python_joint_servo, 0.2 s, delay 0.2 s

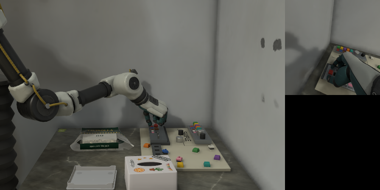R joints 25 5 77 -6 -56 57, 624 -284 41, 34 33 -88, 70 -72 0, 14, tips 15 26 125, 15 66 126, 7 44 70, -10 40 62, -22 40 57. Torso joints 345. Camera -384 -1154 411, 72 67 -19, 68 -73 1
arm.servo_j([0.435, 0.089, 1.348, -0.107, -0.979, 0.988])
arm.gripper.move(0.014)
arm.move_thumb(0.015, 0.026, 0.125)
arm.move_index(0.015, 0.066, 0.126)
arm.move_middle(0.007, 0.044, 0.070)
arm.move_ring(-0.010, 0.040, 0.062)
arm.move_little(-0.022, 0.040, 0.057)
torso.move(0.345)

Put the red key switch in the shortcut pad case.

arm.servo_j([0.440, 0.088, 1.350, -0.112, -0.992, 0.984])
arm.gripper.move(0.010)
arm.move_thumb(0.015, 0.030, 0.123)
arm.move_index(0.016, 0.063, 0.125)
arm.move_middle(0.007, 0.044, 0.073)
arm.move_ring(-0.010, 0.040, 0.065)
arm.move_little(-0.021, 0.039, 0.059)
